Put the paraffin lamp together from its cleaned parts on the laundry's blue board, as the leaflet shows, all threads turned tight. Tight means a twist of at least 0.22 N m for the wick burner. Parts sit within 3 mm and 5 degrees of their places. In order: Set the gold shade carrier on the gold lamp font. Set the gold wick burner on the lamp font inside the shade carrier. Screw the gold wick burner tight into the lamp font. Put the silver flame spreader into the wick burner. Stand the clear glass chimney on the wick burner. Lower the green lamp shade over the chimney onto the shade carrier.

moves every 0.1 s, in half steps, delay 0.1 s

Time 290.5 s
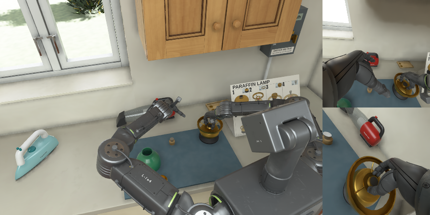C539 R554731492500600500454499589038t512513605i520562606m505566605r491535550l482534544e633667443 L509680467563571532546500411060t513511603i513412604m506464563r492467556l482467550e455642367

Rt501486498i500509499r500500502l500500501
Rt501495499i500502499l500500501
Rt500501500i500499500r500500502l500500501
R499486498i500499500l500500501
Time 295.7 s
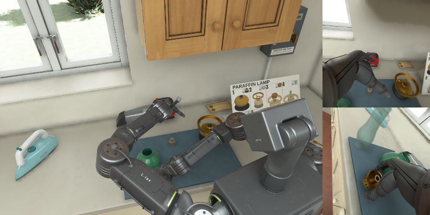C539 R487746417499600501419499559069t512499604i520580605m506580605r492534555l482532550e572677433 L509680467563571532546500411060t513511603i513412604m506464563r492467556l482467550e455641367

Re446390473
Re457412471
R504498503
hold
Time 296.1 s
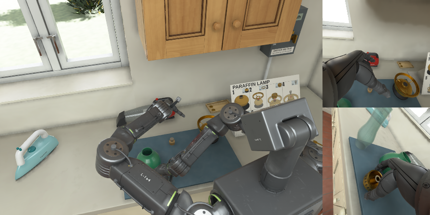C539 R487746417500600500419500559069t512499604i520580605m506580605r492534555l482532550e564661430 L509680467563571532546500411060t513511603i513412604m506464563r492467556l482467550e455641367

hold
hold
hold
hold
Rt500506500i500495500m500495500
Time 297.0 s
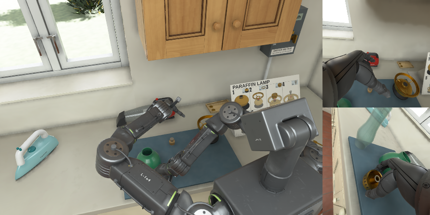C539 R487746417500600500419500559057t513505604i520575605m506575605r492534555l482532550e563658428 L509680467563571532546500411060t513511603i513412604m506464563r492467556l482467550e455641367

Rt500505500i500495500m500495500
Rt500501500i500499500m500495500
Rt500507500i500497500m500497500
Rt501516499i500493500m500494499r500500498l500500498
Rt501524497i499489499m500491498l501500498
Rr500500497
Rt501523496i499488499m500489498l501501498
R505488502r500500498
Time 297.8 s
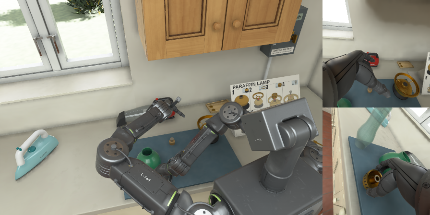C539 R487746417500600500419500559049t512509604i520570605m505571605r492534553l483533548e563658428 L509680467563571532546500411060t513511603i513412604m506464563r492467556l482467550e455641367

R511468508500502500500r500500498l500500498e519488514
R523440521500504500500e546488534
R544414542500506500500t502522497r500500498l500500498e584490556
R564394565500508500500e607478564
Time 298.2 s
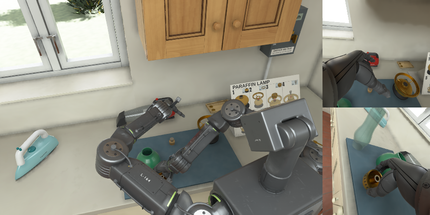C539 R488741419500600500420500560049t512509604i520570605m505571605r492534551l482533546e565657430 L509680467563571532546500411060t513511603i513412604m506464563r492467556l482467550e455641367

R578386583500510500500r500500498l500501498e612456557
R587390596500512500500e617438547
R596402602500516500500e619436537
R601420608500518500500r500501498l500501499e621444529
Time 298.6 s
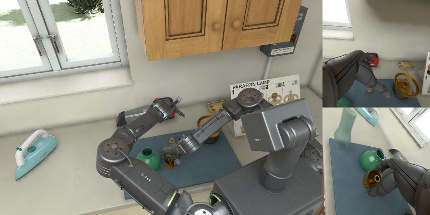C539 R500725431500600500423500564049t512509605i520570605m506571605r492534549l482534544e581652439 L509680468563571532546500411060t513511603i513412604m506464563r492467556l482467550e455641367

R607440615500520500500e623460523
R613458621500522500500e622474517
R617476625500524500500e616486511
R618488627500526500500r499501499e609496506
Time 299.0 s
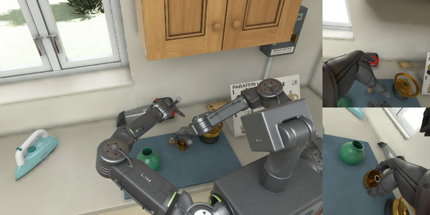C539 R516716449500600500431500572049t512509605i520570605m506571605r492535547l482535543e600644443 L509680467563571532546500411060t513511603i513412604m506464563r492467556l482467550e455641367

R617494625500526500500e601502501
R617498625502524499500e597506497
R615498626502522499500e586508494
R615498626502520499500e578510491
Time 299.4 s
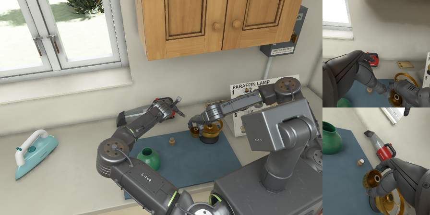C539 R534715469499600500441500581049t512509605i520570605m506571605r491535547l482535543e617644444 L509680468563571532546500411060t513511603i513412604m506464563r492467556l482467550e455641367

R614500624502518499500e568512490
R601512608500516500500
R575530577
R546538545
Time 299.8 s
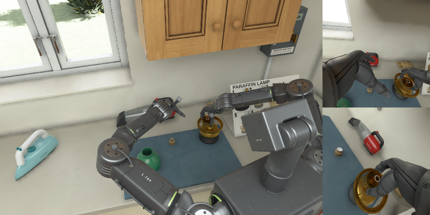C539 R551716488499600500449500586049t512509605i520570605m506571605r491536547l482535543e629645442 L509680468563571532546500411060t513511603i513412604m506464563r492467556l482467550e455641367

R522532520502504499500t503523496i498488499r500501500
hold
hold
hold
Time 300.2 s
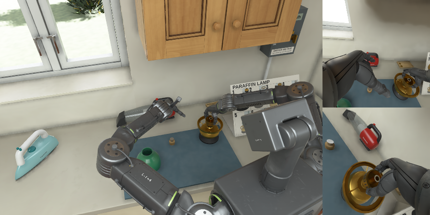C539 R555721492500600500451500587049t514509605i520570605m505571605r491536547l482535543e632649442 L509680468563571532546500411060t513511603i513412604m506464563r492467556l482467550e455641367

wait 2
R498498497
R495496496
Rt500522496
hold
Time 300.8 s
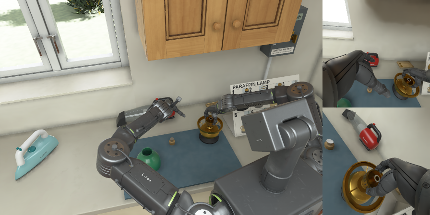C539 R555721492500600500451500587049t514509605i520571605m505571605r491536547l482535543e631649442 L509680468563571532546500411060t513511603i513412604m506464563r492467556l482467550e455641367

hold
hold
R501504497
R501510497
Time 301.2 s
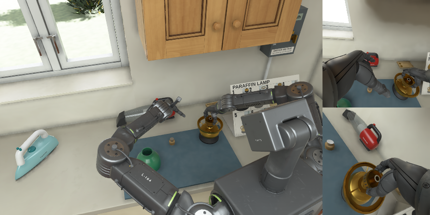C539 R554721492500600500451500587049t513509604i520570605m505571605r491536547l482535543e631649443 L509680468563571532546500411060t513511603i513412604m506464563r492467556l482467550e455641367

R501514497
R501516497499500498500
R501516497
R501514497
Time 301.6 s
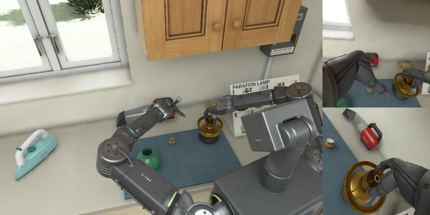C539 R554722492500600500451500587049t513509604i520570605m505571605r491536547l482535543e631650443 L509680468563571532546500411060t513511603i513412604m506464563r492467556l482467550e455641367

R501510497
hold
hold
hold
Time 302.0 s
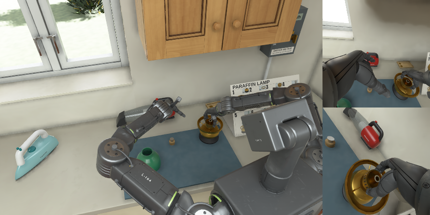C539 R555725492501600500451501587049t513508604i520570605m505570605r491536547l482535543e630651443 L509680468563571532546500411060t513511603i513412604m506464563r492467556l482467550e455641367

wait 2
L510518501t500495501i500506501
L520540507502500499500t500489501i500511501
L533574514501498497500t500488501i500512500
L546598520503498496500t500487500i500508499
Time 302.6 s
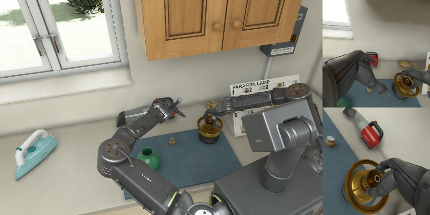C539 R555725492501600500451500587049t513508604i520570605m505570605r491536547l482535543e630651443 L510682468563571532546500411052t513506604i513419606m506464563r492467556l482467550e455643368

L554618523503498496500t500498500i500498499
L559628524504498495500t500485500i500511500m500500499r500500499l501500499e532602553
L560632526503496494500t500497500i500503500m500499500r500499500l501500500e538610548
L560634526505496493500t500489500i500511500m500500499r500500499e545616544
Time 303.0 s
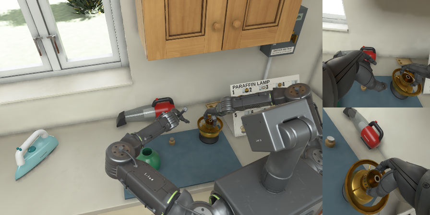C539 R555725492501600500451500587049t513508604i520570605m505570605r491536547l482535543e630651443 L517698472564569534547500412038t513495605i513426605m506464562r492467556l482467550e458655375

L561636528503496494500t500502500i500498500m500500501r500500501l500500501
L561636528504496495500
L560632526504496495500
L559626524
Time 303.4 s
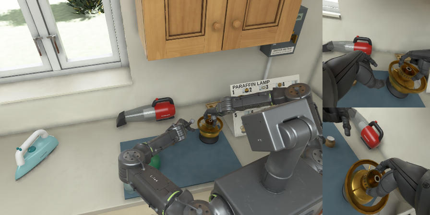C539 R555725492501600500451500587049t513508604i520570605m505570605r491536547l482535543e630651443 L527719477566566536548500412030t513490605i513431606m506464563r492467556l482467550e466673381

L554606523503498496500r500500499e573588521
L546582520
L531550515
hold
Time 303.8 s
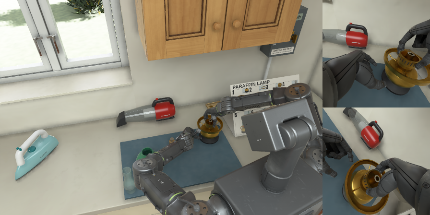C539 R555725492501600500451500587049t513508604i520570605m505570605r491536547l482535543e630651443 L536737481567564537549500413032t513491605i513430605m506464563r492467556l482467550e477688384

Rt500523496
hold
hold
hold
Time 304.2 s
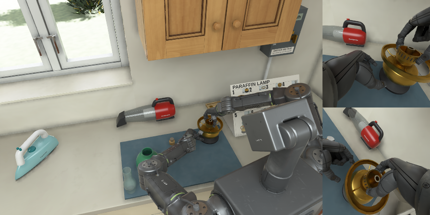C539 R555725492501600500451500587049t513508604i520570605m505570605r491536547l482535543e630651443 L538740482567564538549500413032t513491605i513430605m506464563r492467555l482467550e480690385

hold
L512508505
L523520512
L536530519
L541536521
L535532517
